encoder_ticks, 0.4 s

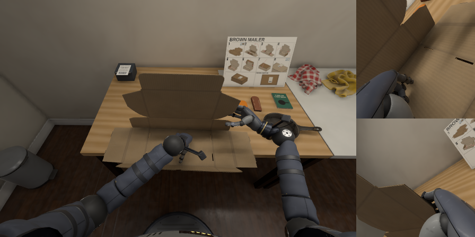R joints 6 19 9 86 102 -63 2, 533 -205 964, 2 100 -10, 100 -1 5, 70, tips 15 4 124, 22 88 126, 4 90 125, -12 90 122, -27 92 108. L joints 17 8 -50 97 2 -72 29, 455 -35 795, -4 2 -100, -92 40 5, 72, tips 15 12 123, 16 -106 123, 6 -44 74, -10 -40 66, -22 -40 59. Torso joints 759. Base. Head 0 52. Camera 124 0 1464, 62 0 -79, 0 -100 0
2116,2270,2155,3028,3210,1335,2070,70,15,4,124,22,88,126,4,90,125,-12,90,122,-27,92,108,2245,2136,1478,3152,2072,1229,2380,72,15,12,123,16,-106,123,6,-44,74,-10,-40,66,-22,-40,59,759,0,0,2048,2048,2639

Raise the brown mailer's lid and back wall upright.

2062,2236,2209,3015,3306,1225,1829,63,15,12,124,21,91,126,4,89,125,-13,90,121,-27,83,109,2247,2134,1478,3142,2078,1226,2378,71,15,12,123,17,-105,124,6,-44,75,-10,-40,65,-21,-40,59,759,0,0,2048,2047,2639
